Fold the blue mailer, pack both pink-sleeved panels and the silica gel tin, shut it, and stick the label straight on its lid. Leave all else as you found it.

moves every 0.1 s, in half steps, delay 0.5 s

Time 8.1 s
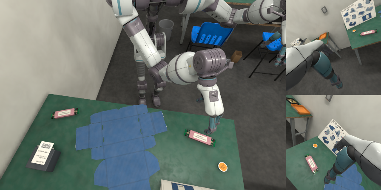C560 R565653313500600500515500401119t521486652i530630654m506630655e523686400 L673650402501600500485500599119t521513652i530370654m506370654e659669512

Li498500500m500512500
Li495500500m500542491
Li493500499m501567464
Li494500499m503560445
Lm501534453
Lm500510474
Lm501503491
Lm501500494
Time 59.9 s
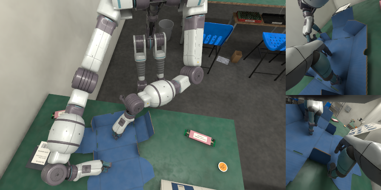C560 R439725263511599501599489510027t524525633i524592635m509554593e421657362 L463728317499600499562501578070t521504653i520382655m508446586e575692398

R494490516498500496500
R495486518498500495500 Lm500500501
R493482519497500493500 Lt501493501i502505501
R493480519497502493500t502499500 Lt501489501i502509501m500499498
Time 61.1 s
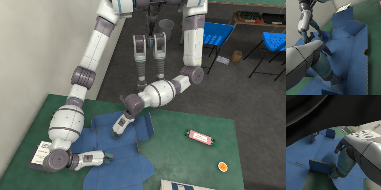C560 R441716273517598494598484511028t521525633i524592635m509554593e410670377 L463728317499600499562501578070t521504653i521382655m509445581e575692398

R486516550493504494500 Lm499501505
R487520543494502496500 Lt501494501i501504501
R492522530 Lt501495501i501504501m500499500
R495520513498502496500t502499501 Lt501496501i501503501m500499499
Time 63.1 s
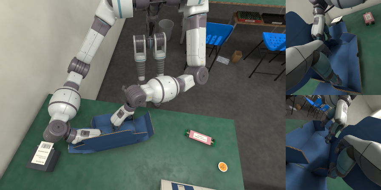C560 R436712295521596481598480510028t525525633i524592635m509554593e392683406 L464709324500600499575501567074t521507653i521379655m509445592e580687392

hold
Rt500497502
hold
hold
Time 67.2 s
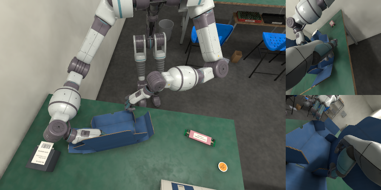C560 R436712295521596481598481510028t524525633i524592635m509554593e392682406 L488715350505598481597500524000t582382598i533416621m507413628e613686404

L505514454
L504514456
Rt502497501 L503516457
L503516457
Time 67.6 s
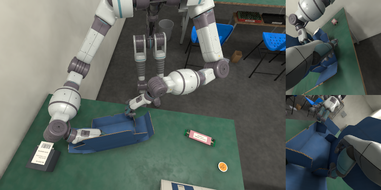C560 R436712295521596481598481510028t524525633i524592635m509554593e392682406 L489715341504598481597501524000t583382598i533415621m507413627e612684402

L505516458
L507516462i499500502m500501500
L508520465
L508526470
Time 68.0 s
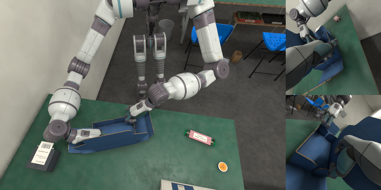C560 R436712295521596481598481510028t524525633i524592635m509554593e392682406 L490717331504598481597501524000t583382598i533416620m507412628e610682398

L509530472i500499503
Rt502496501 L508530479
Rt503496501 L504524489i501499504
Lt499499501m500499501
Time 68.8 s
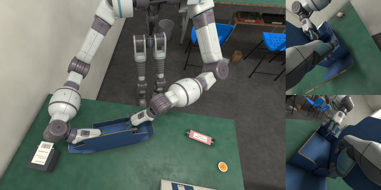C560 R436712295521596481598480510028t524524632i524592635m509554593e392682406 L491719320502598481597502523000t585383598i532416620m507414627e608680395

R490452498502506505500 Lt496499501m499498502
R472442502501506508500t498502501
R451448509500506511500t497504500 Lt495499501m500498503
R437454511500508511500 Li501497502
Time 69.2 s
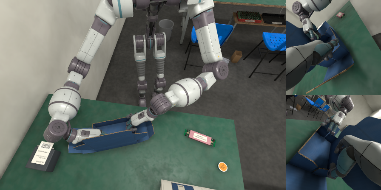C560 R436712295521596481598480510029t524524632i524592635m509554593e392682406 L491719320502598481597503523000t585383598i532416621m507413627e608680395

R431460512500508511500 Lt494498502m500498504
R429460513501508513500
R429460513503508512500
R429462513503508512500 Lt493498502
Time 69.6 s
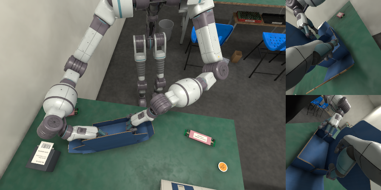C560 R432702296515597481599486506031t526521634i524592635m509554593e389679406 L491719320502598480597503523000t585383598i532416622m507413627e608680395

R444470508501506508500
R472486502500502504500 Lt492498502i501499501
R495502498501500502500
Lm500499504
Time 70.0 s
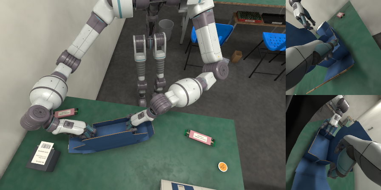C560 R414691300504598480600496499028t524524633i524592635m509554593e377670411 L491719320502598480597503523000t585383598i532415622m507413628e608680395

Lt491497502
Li501500501
Li501500500
R499502494 Lt491497501m499498503
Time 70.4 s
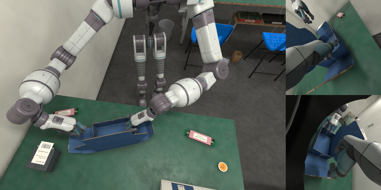C560 R407686302500598480600500496028t524524633i524592635m509554593e373666413 L491719320502598480597503523000t585383598i532415622m507412628e608680395

R500502491 Lt490497501
hold
hold
Li500500501
hold
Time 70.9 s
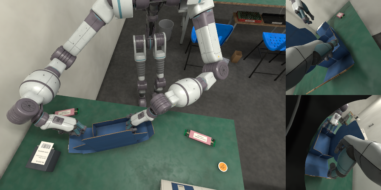C560 R407687302499598481600500496028t524524633i524592635m509554593e373666413 L491719320502598480597503523000t585383598i533415622m507413629e608680395

Lt490496502
L506524495
Rt500498505i499504506 Li500501501m500498503
Rt500488515i497516516
Rt502475520i497529518
Rt498470514i498528511 Lm501498502
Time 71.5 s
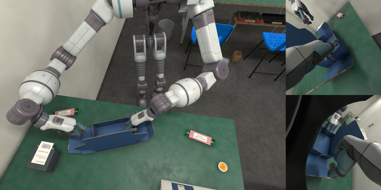C560 R407686301499598481600500496028t524524633i524592635m509554593e374666412 L491719320502598480597503522000t584383598i533415621m506413629e608680395

Rt498475505i500521502
Rt497486500
Lt491498501
Rt499497499 Li501501500m500499502
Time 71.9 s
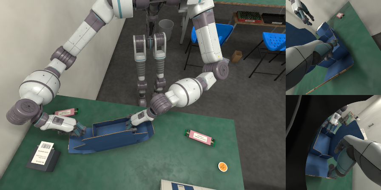C560 R407686301499598481600500496040t524518643i522602647m509554593e374666412 L491719320501598480597503522000t583382599i532415622m506413629e608680395

Lt490498501
Lt490497501
Lm499500502
Lt489496501
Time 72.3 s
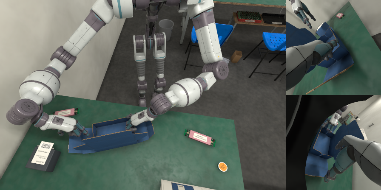C560 R407686301499598481600500496083t522488652i521628653m509554593e374666412 L491719320501598480597503522000t583382599i532415621m507412629e608680395

Lm499500501
Li500500501
Lt488496501
Li500500502
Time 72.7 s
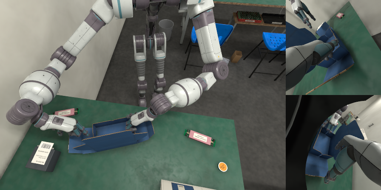C560 R407686301499598481600500496084t521486652i521628653m509554593e374666412 L491719320502598480597503522000t584383598i533416621m508412629e608680395

Lt488495501m500499502
hold
Li500499502
Lt489496502
hold
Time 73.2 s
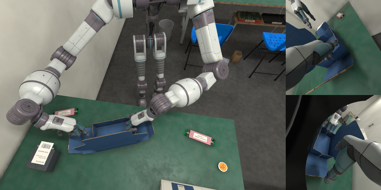C560 R407686301499598481600500496085t521486652i521628653m509554593e374666412 L491719320502598480598503522000t583383598i532416621m507413628e608680395

Li501499502
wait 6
Lt489497501
Li500499503
hold
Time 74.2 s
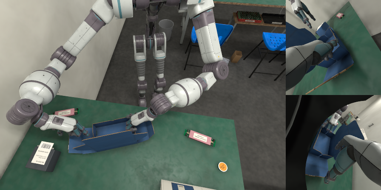C560 R407686301499598481600500496085t521486652i521628653m509554593e374666412 L491719320501598480597503522000t583382598i532416621m507413628e608680395

hold
Lm500499501
Li501498502
hold
hold
hold
Li501498503
Lt489496502
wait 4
Li500498503
hold
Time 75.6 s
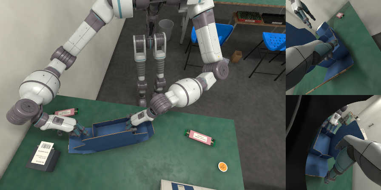C560 R407686301499598481600500496085t521486652i521628653m509554593e374666412 L491719320502598480597503522000t584382598i533416621m507412628e608680395

hold
Lm500500501
Li500497503
Lt489497501
hold
hold
Li501497503
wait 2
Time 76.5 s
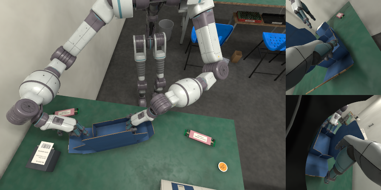C560 R407686301499598481600500496085t521486652i521628653m509554593e374666412 L491719320502598480597503522000t583382598i532416621m507413628e608680395

hold
hold
hold
hold
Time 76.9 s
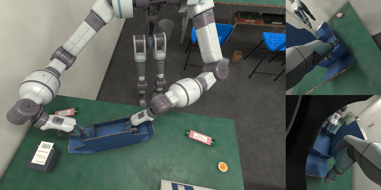C560 R407686301499598481600500496085t521486652i521628653m509554593e374666412 L491719320502598480597503522000t583382598i532416621m507413628e608680395

Lt489496502
hold
hold
Lm500499500
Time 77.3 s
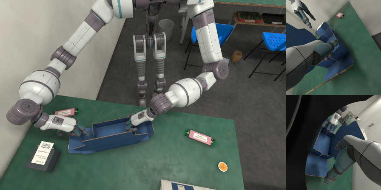C560 R407686301499598481600500496085t521486652i521628653m509554593e374666412 L491719320502598480597503522000t583382598i532416621m507413628e608680395

hold
hold
hold
Lt489497502
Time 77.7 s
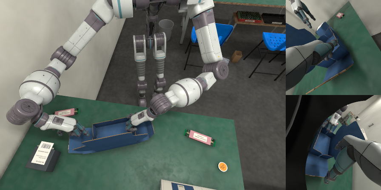C560 R407686301499598481600500496085t521486652i521628653m509554593e374666412 L491719320502598480597503522000t583382598i532416621m507413628e608680395

Lm500499501
hold
hold
Lm500500502
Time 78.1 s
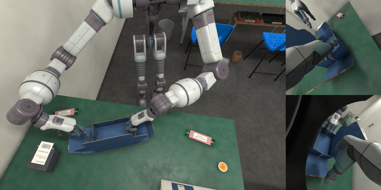C560 R407686301499598481600500496085t521486652i521628653m509554593e374666412 L491719320502598480597503522000t583382598i532416621m507412628e608680395

hold
hold
hold
hold
Lt490497502
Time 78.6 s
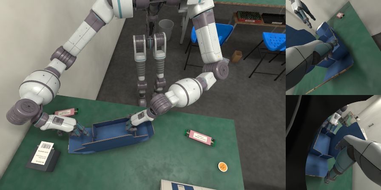C560 R407686301499598481600500496085t521486652i521628653m509554593e374666412 L491719320502598480597503522000t583382598i532416621m507412628e608680395

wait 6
Lt490498502
hold
hold
hold
hold
Lt489497502
hold
Lm500498502
Lt489496502
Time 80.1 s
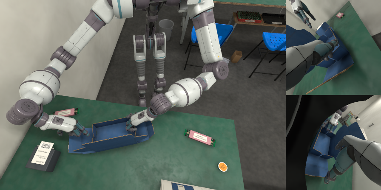C560 R407686301499598481600500496085t521486652i521628653m509554593e374666412 L491719320502598480597503522000t584383598i532416621m507413628e608680395

hold
hold
Lm500499501
Lt489497502
hold
hold
Lm500500501
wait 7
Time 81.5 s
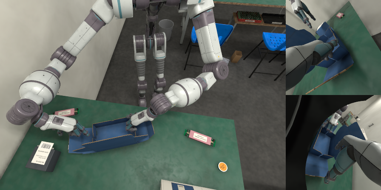C560 R407686301499598481600500496085t521486652i521628653m509554593e374666412 L491719320502598480597503522000t583382598i532416621m507413628e608680395

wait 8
Lt489497503
hold
hold
hold
hold
Lt490497502
hold
hold
hold
Lt490498503m499500502
hold
hold
Lt491498503m500499502
Li501497503m500498502
hold
Lm500498502
R485504500501502502500t500502501i500499501
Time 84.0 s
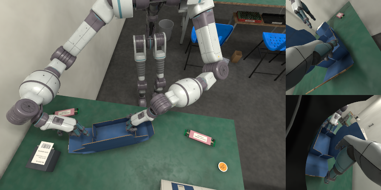C560 R407686301499598481600500496085t521486652i521628653m509554593e374666412 L491719320502598480597503523000t583382599i532416622m507414628e608680395

R448502506501510508500 Lt491498502
R417498505501512513500t500505501i500497501
R407496494500508515500 Lm500498502
R409498480503502521500i500495501
R417496472505500531500t500503501i500496501
R426504472504500533500t500506502i500493502m500500499
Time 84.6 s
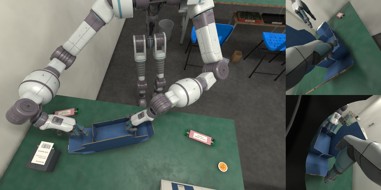C560 R402687302496598481600503493083t521487652i521627654m509554593e372665414 L491719320502598480597503523000t584382599i533416622m507413628e608680395

R440528479501500526500t500499500i500499500m500500499
R458554486501500517500t500501500i500497500m500499500
R482572490t500500499i500499499m500500501
R502580495t500504499i500499498
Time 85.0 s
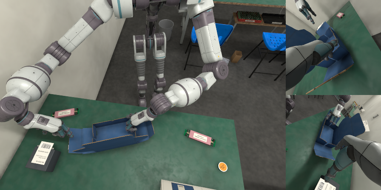C560 R382685300481597483598518490076t521491653i522622655m509554593e367656413 L491719320502598480597503523000t584383599i533416622m507412628e608680395

R516576497499500498500t500507500i500499498 Li500497502
R527556501499500494500t500505500i500497498
R545524508498500486500t500505500i500501499 Lt490497502
R558500511496500477500t500504500i500499500
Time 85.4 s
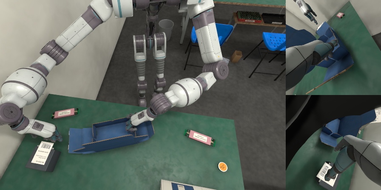C560 R372692297468593484595531490071t521494654i522615657m509554593e366654411 L491719320502598480597503523000t584383598i533416622m507412628e608680395

R559494513498500470500i500499500
R553496511499500468500t500503500i500496500m500500499
R540502506498500470500t500512500i501488500m500500496 Lm501500501
R530506504497500475500t501522500i502478500
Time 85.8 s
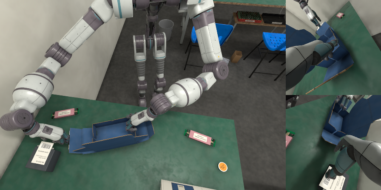C560 R377705298471594484596527490063t522500654i522612655m509554593e369660413 L491719320502598480597503523000t583382598i532415621m507412628e608680395

R528508505497500475500t500499500i500503500m500500501
R529508506499500474500i499512499
R530506504500500476500i498519499 Lm499499501
R530508504498498477500i499511498
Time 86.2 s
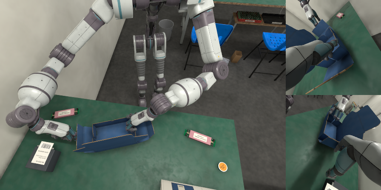C560 R390703301494598481599504490055t522506654i522608655m509554592e371667418 L491719320502598480597503522000t583382598i532415621m507412628e608680395

R530508504498498477500i499507499
R528510505498502477500t500499500 Li501498503
R522512505497508475500
R516516506497512473500i500501500
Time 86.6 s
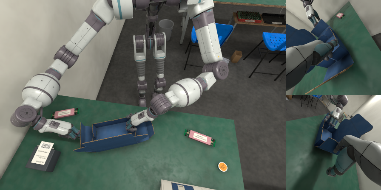C560 R397704302510597480599488490053t522508654i522609655m509554593e374671420 L491719320502598481597503522000t583382598i532415621m508413628e608680395

R514516507497514473500i501500500 Lt491497502
R514516507497514475500t500501500i501496501
R516516506496512477500t500505500i501491501m500500497
R517514503495510480500t500510500i501487501m500499496 Lm500500502
